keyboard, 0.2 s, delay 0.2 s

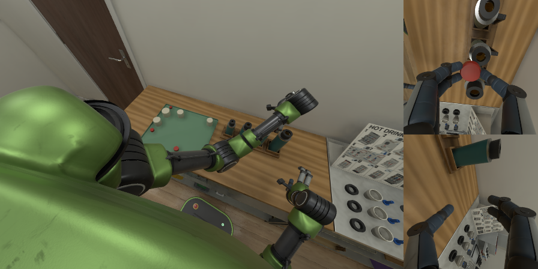R 439 628 169, 52 46 72, 27 -89 37, 62, tips 0 -40 146, 12 39 147, -12 39 147. L 377 571 412, -1 100 -3, 37 4 93, 31, tips 0 25 145, 12 -23 147, -12 -23 146. Base. Head 31 58. Camera 820, 0 84 54, 100 0 0

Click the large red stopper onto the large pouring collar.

L> d22 f5 s4 x15
